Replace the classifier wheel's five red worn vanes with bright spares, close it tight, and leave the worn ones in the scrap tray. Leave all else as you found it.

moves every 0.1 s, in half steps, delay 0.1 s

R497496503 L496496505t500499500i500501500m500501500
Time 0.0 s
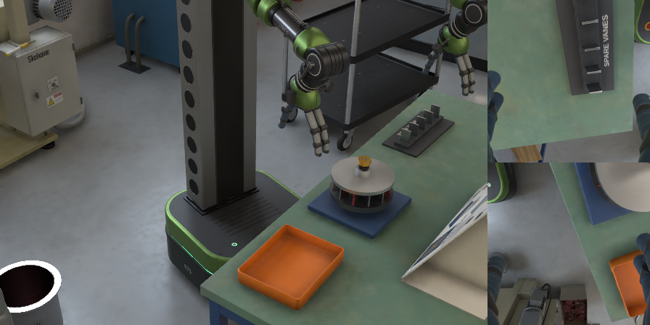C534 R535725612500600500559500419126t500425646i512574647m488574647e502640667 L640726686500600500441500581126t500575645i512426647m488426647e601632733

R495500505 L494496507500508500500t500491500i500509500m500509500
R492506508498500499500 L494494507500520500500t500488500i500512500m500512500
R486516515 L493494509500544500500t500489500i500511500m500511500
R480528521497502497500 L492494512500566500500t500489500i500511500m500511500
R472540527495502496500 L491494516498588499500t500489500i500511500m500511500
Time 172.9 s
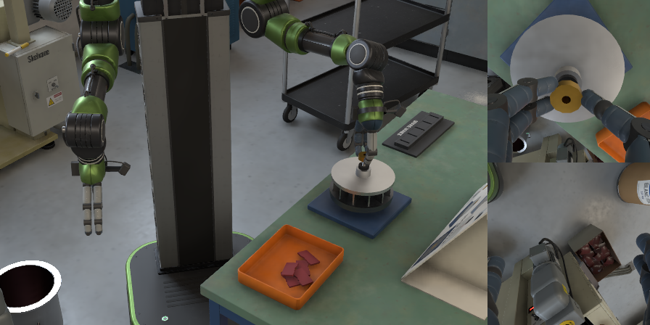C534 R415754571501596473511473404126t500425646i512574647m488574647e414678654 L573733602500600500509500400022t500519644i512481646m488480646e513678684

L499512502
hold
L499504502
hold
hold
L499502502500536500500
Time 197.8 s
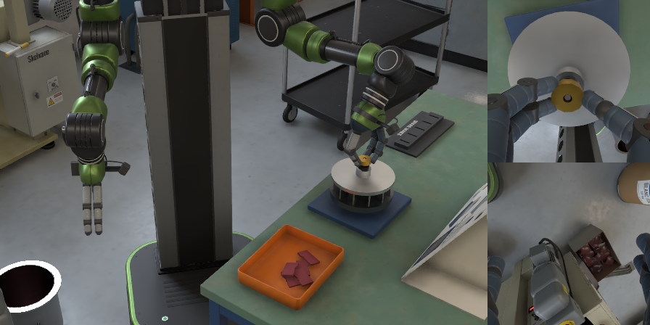C534 R415754571501596473511473404126t500425646i512574647m488574647e414678654 L572736603501600500415501447021t500520643i512481646m488483645e524678672

Lt500483494i500516494m500512496
Lt500484494
Lt500485495i500515495m500511497
L500498500t500489496i500511496m500508497
L500498500500500500500t500496499i500504499m500503499
L500498500500494500500t500501500i500499500m500499500
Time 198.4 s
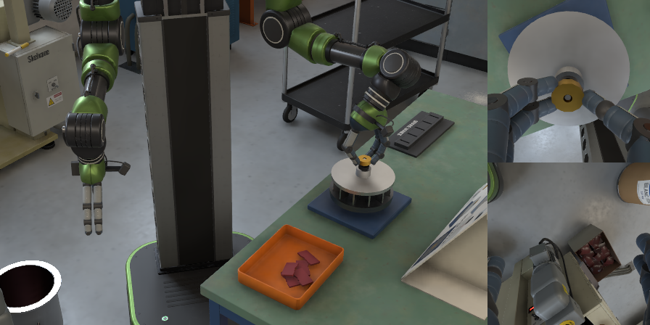C534 R415754571501596473511473404126t500425646i512574647m488574647e414678654 L572736603500600500407501463022t500521644i512481646m488482645e527678670

L500498500500464500500t500502500i500498500m500498500
L500498500498432499500t500502500i500497500m500498500
L500498500498406499500i500498500
L499498502498396499500
L498498501498394499500t500499500
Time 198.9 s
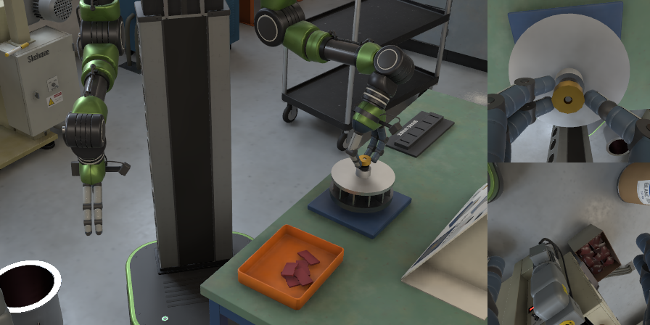C534 R415754571501596473511473404126t500425646i512574647m488574647e414678654 L573736602501600501429501429028t500524644i512478646m488479646e523678673

L498498501498394499500
L498500501498394499500
L499500502498400499500t500499501i500502500m500501501
L499498502498430499500t500496499i500504499m500503499
L500498500498470499500t500483494i500514496m500513496
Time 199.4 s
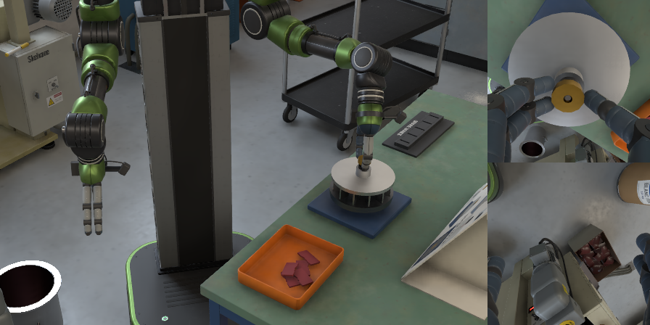C534 R415754571501596473511473404126t500425646i512574647m488574647e414678654 L573736602500600501499501400027t500523645i512479646m488479646e514678682

L499498502498524499500t500475488i500520492m500520492
L499498502499568498500t500482493i500514495m500514495
L499498502500594500500t500484494m500513496
L499498502500606500500t500483494i500514496m500514496
L499498502500608500500t500482493i500515495m500515495
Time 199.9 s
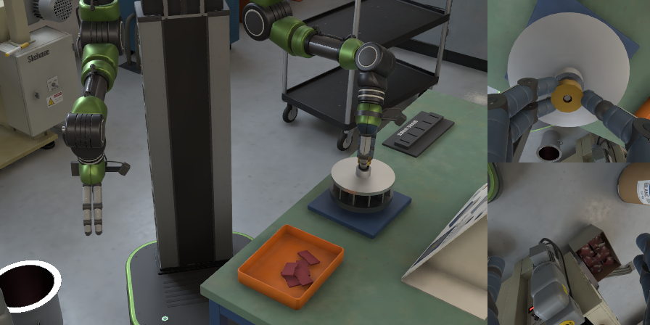C534 R415754571501596473511473404126t500425646i512574647m488574647e414678654 L572736602501600501470501405021t500520643i512482645m488482645e515678681

L499498502499608502500
L499498502499608502500t500483493i500514495m500514495
L499498502499602502500t500488496i500510497m500510497
L499498502499572502500t500496499i500503499m500503499
L499498502499532502500t500501500i500499500m500499500
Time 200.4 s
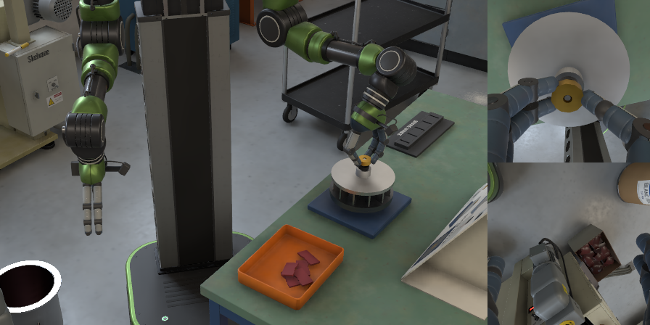C534 R415754571501596473511473404126t500425646i512574647m488574647e414678654 L572736603501600500412501453021t500520644i512482646m488482646e525678672

L499498502500478500500t500502500i500498500m500498500
L500498500500436500500t500502500i500498500m500498500
L499498502500408500500i500498500m500498500
L499500502499398502500
L499500502498394499500
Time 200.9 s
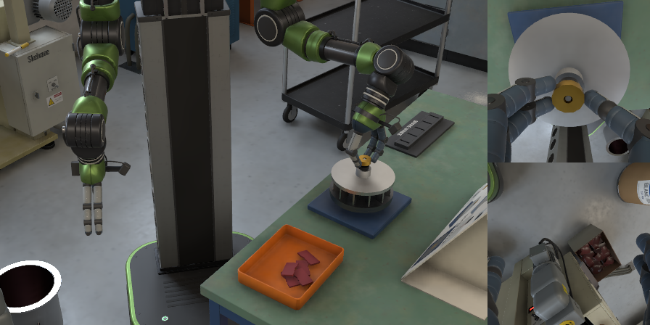C534 R415754571501596473511473404126t500425646i512574647m488574647e414678654 L572736602501600501429501429027t500523644i512479646m488479646e523678673

L500498500498394499500t500500499
L499498502498394499500
L499498502498400499500t500499502i500502501m500502501
L498498501498430499500t500499502
L498498501499470498500t500498500i500503499m500502499
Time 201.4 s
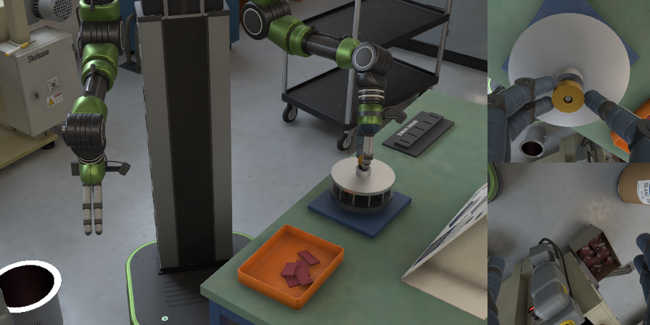C534 R415754571501596473511473404126t500425646i512574647m488574647e414678654 L573736602500600500503500400027t500523645i512479647m488479647e514678683

L499500502499524498500t500486494i500512496m500512496
L499500502501568498500t500476488i500519492m500519492
L499498502500594500500t500480491i500516494m500515494
L499498502500604500500t500480492i500517494m500515495
L499498502499608502500t500481493
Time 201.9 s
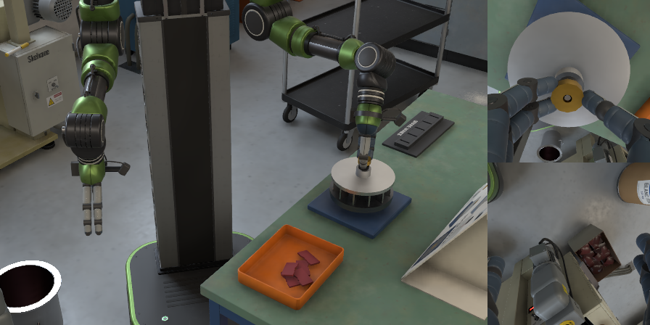C534 R415754571501596473511473404126t500425646i512574647m488574647e414678654 L572736602501600501470501405021t500520643i512481646m488482645e516678681

L499498502499608502500
L499498502499608502500t500482493m500514495
L499498502499602502500t500486495i500513496m500510497
L500498500499574502500t500495499i500504499m500503499
L500498500499534502500t500501500i500499500m500499500
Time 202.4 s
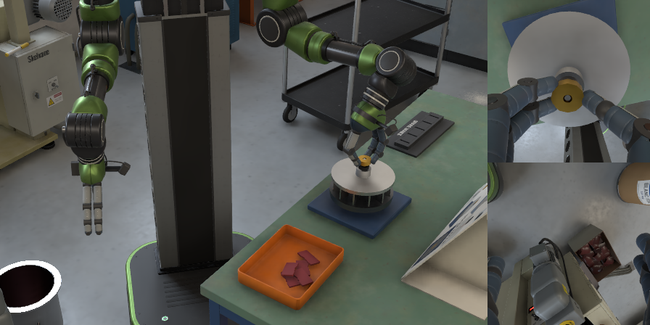C534 R415754571501596473511473404126t500425646i512574647m488574647e414678654 L572736603501600500412501453022t500521644i512481646m488482645e524678672

L500498500499478502500t500502500i500498500m500498500
L500498500500434500500i500498500m500498500
L499498502500406500500
L499498502500398500500
L499498502498394499500
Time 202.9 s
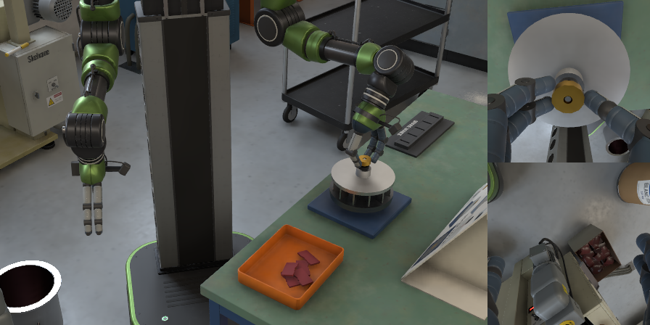C534 R415754571501596473511473404126t500425646i512574647m488574647e414678654 L573736602501600501429501429027t500523644i512479646m488479646e523678673

L499498502498394499500
L499498502498394499500
L499498502498400499500t500503502i500502501m500501501
L499498502498430499500t500495499i500505499m500504499
L498498499499470498500t500482494i500515495m500514495
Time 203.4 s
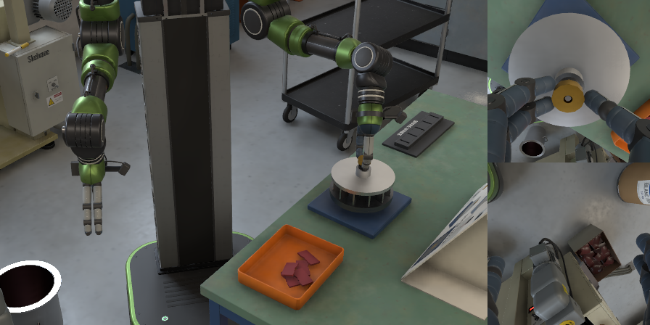C534 R415754571501596473511473404126t500425646i512574647m488574647e414678654 L573736602500600501499501400028t500524645i512479647m488479646e515678682

L498500501499524498500t500470486i500523490m500523490
L498500501500568500500t500476489i500520492m500520492
L499498502500594500500t500481493i500517494m500517495
L499498502500604500500t500482493i500516494m500516495
L499498502500606500500
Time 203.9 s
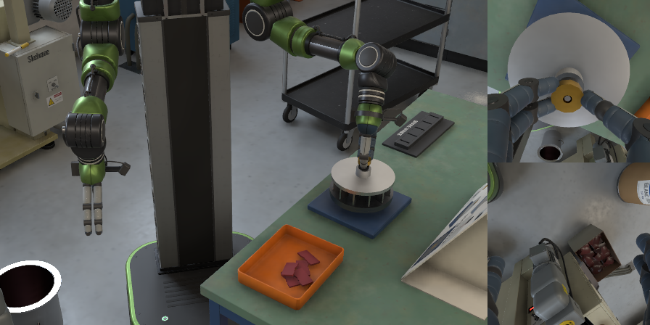C534 R415754571501596473511473404126t500425646i512574647m488574647e414678654 L572736602501600501469501405020t500520643i512482645m488482645e516678681

L499498502499608502500t500483494i500515495m500515495
L499498502499608502500t500485494i500513495m500513495
L499498502499600502500t500489496i500510497m500510497
L498498501499570502500t500496499i500503499m500503499
L499498502501530502500t500501500i500499500m500499500
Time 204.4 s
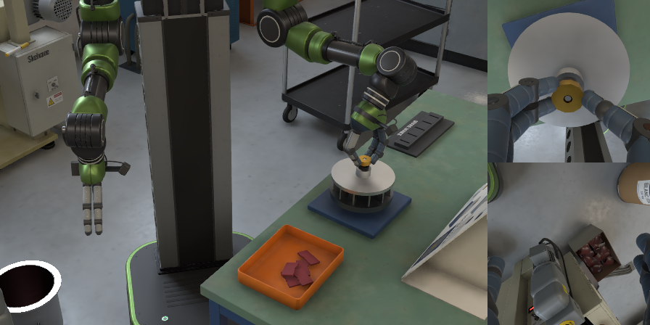C534 R415754571501596473511473404126t500425646i512574647m488574647e414678654 L572736603501600499409500458022t500520644i512482646m488482646e526678671

L499498502502478501500t500502500i500498500m500498500
L499500502500434500500t500502500i500498500m500498500
L499500502500406500500
L498500501500396500500
L499498502498394499500
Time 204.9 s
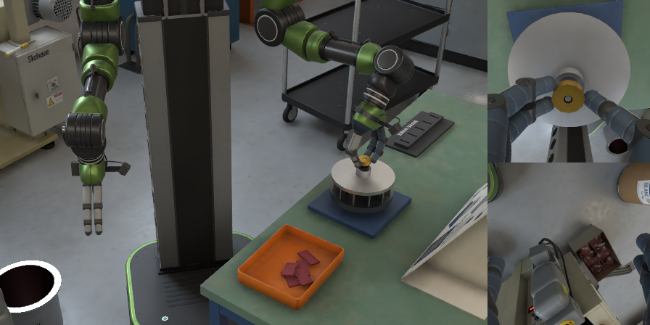C534 R415754571501596473511473404126t500425646i512574647m488574647e414678654 L572736602500600501435501424027t500523644i512479646m488479646e521678675

L499498502498394499500
L499498502498394499500
L500498500498400499500t500499502i500501501m500501501
L500498500499430498500t500498502
L500498500499470498500t500498500i500503500m500503500
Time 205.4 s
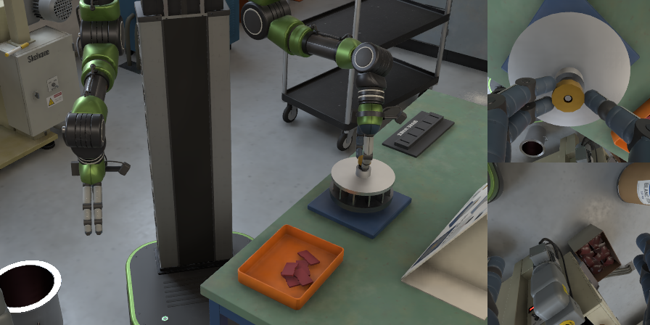C534 R415754571501596473511473404126t500425646i512574647m488574647e414678654 L573736602499600501499501400027t500523645i512479647m488479646e515678682

L499500502499524498500t500484493i500514495m500514495
L499500502500566500500t500477489i500520492m500519492
L499500502500594500500t500483493i500515494m500514495
L499498502500604500500t500485495i500514496m500512497
L499498502498608499500t500486496i500513496m500511497
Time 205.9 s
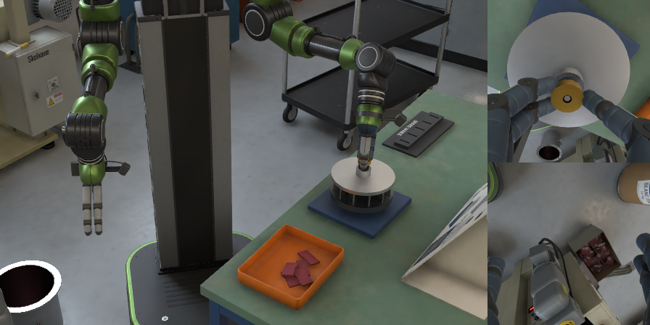C534 R415754571501596473511473404126t500425646i512574647m488574647e414678654 L572736602501600501470501405022t500520644i512481646m488482646e516678681

L499498502499608502500t500487496i500512496m500510497
L499498502499608502500t500488496i500511496m500509497
L499498502501602502500t500490497i500510497m500508498
L499498502499574502500t500491497i500509497m500506498
Lt500492498i500508498
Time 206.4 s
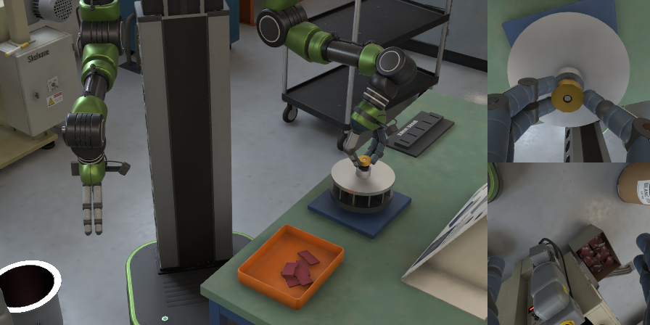C534 R415754571501596473511473404126t500425646i512574647m488574647e414678654 L572736603501600500412501453023t500521645i512481646m488482646e525678672

Lt500493498i500507498m500505498
hold
Lt500493498m500505499
Lt500496499i500504499m500503499
Lt500499500i500501500m500501500
L499498502500494500500t500501500i500499500m500499500
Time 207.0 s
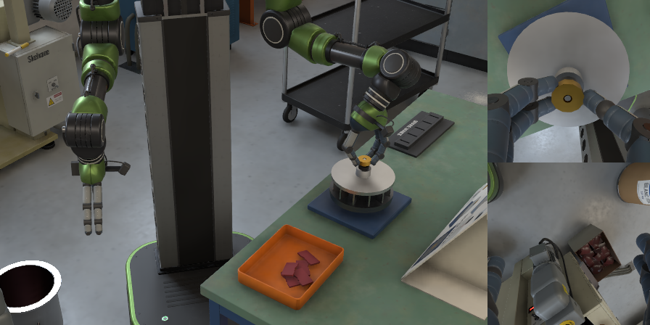C534 R415754571501596473511473404126t500425646i512574647m488574647e414678654 L572736603500600500407500463023t500522645i512481647m488481646e527678670

L499498502500464500500t500502500i500498500m500498500
L499500502500430500500t500503500i500497500m500497500
L500500500500406500500
L498498501500398500500m500498500
L498498501498396499500i500497500m500497500
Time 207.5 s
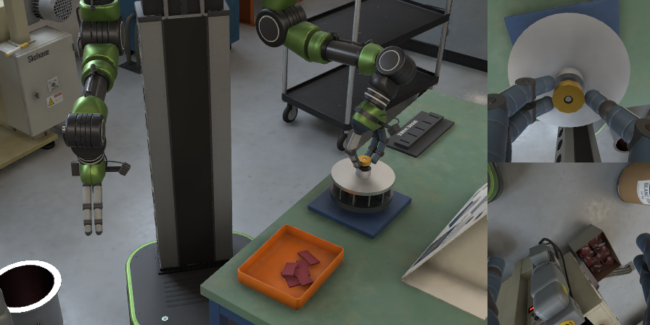C534 R415754571501596473511473404126t500425646i512574647m488574647e414678654 L573736602500600501429500429030t500525645i512478647m488478646e521678675

L499498502498394499500
L499498502499394498500
L500498500499400498500t500496500i500504500m500504500
L500498500499430498500
L500498500498470499500t500500501i500501500m500501500
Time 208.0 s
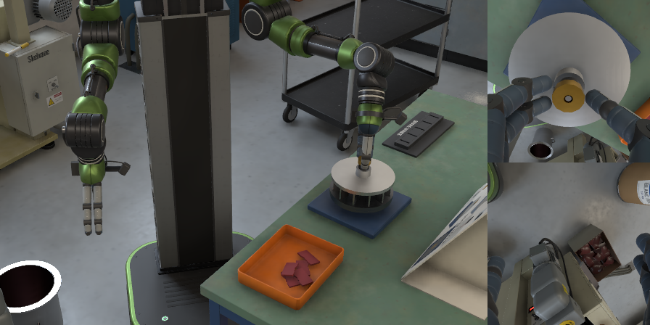C534 R415754571501596473511473404126t500425646i512574647m488574647e414678654 L572736602500600501492501400032t500525645i512476647m488476646e514678682

L499500502498524499500t500492498i500507498m500506498
L499500502500566500500t500487496i500510497m500510497
L499500502500594500500t500486495i500512497m500511497
L499498502500604500500i500509497
L499498502500608500500
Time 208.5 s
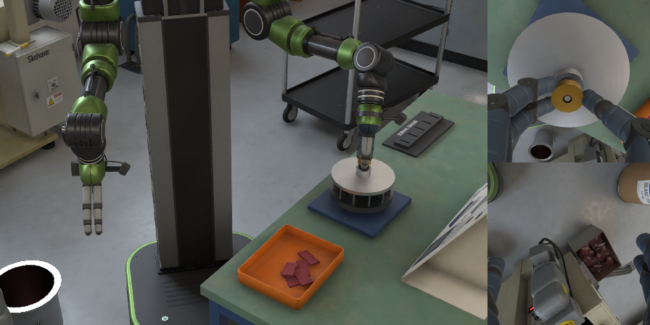C534 R415754571501596473511473404126t500425646i512574647m488574647e414678654 L572736602500600501477501403022t500520645i512481646m488481646e516678681

L499498502499608502500t500491497i500507498m500507498
L499498502499608502500t500493498i500506499m500506499
L499498502499602502500t500495499i500504499m500504499
L499498502499572502500t500498500i500502500m500502500
L499498502502532501500t500500499i500499500m500499500
